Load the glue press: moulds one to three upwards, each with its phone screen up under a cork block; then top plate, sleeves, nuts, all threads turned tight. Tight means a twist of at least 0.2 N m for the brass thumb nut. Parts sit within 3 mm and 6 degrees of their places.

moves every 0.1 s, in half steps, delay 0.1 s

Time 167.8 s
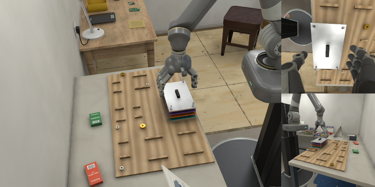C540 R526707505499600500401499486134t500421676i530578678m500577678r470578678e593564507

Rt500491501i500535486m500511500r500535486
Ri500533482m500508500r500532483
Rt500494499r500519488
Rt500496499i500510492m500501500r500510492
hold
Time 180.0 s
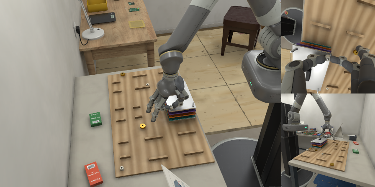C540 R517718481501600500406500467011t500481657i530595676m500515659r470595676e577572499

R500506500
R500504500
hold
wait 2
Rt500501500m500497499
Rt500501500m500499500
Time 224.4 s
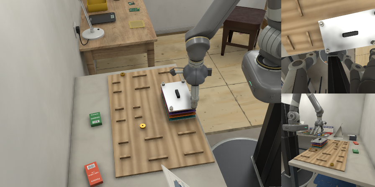C540 R542707485501600500510500600081t500448683i530624657m500553684r470623658e603561497

Rm500528494
Rt500484495
hold
Rt500495498
R498498500t500507500m500492500
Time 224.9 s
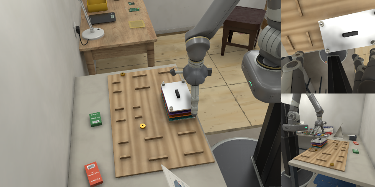C540 R542707485501600500510500600152t500408676i530624657m500590678r470623658e603561497

R498494500500498500500t500512500m500488500
R496490499500494500500m500489499
R491488498500490500500t500509499m500490499
R485490498500486500500t500507499m500489499
R481492497500482500500t500507499m500488500
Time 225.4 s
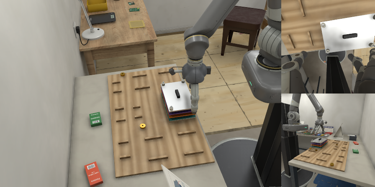C540 R541705485500600500504500600130t500421676i530624657m500574678r470623658e604561498

R476496496500478500500t500507499m500487500
R471498493500476500500t500507500m500487501
R467502492500472500500t500508500m500487500
R465504492500466500500t500508500m500488500
R463506493500464500500t500509500m500488498
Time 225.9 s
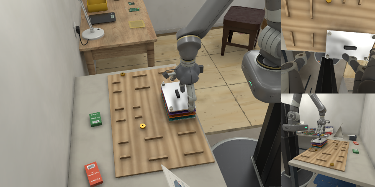C540 R533705483501600500480500598100t500432676i530624657m500555678r470623658e599563496

R461506493500464502500t500509500m500488491
R461508491500464502500t500510500m500488486
R461510491500464500500t500510500m500488485
R461510491500464500500t500510500m500489491
R463512493500464502500t500510498m500495496
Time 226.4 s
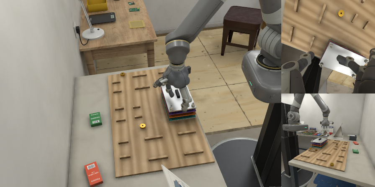C540 R522707481501600501447499585067t500444676i530624657m500534663r470623658e590566494

R463512493499464502500t500512491
R461512491498464500500t500512486m500497499
R461514491500466500500t500511484
R463516493500466502500t500511489
R463514493500464502500t500508495
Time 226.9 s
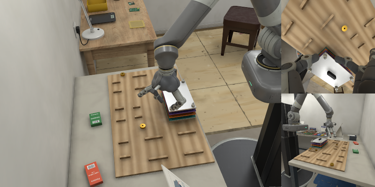C540 R512711478500600501421499561042t500463661i530624657m500529660r470623658e581571493

R461514493500464502500t500499504i500500501m500498500r500501499
R461518491500464502500t500496505i500495504m500494498r500498501
R463518491498464500500t500499499i500499500m500499500r500502498
R463518493498466500500t500502497i500501499m500501500r500503497
R463518493500466502500m500503501
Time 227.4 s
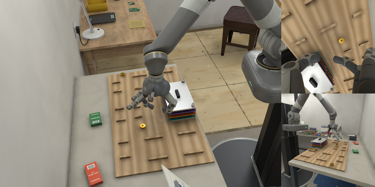C540 R501715476499600500404499530037t500465660i530619662m500525659r470620661e571577494

R463520491500466502500t500504499
R463520491500466502500i500504496r500505496
R466520494498468500500
R470520495498470500500i500503497
R472522495500474502500i500503497r500501499
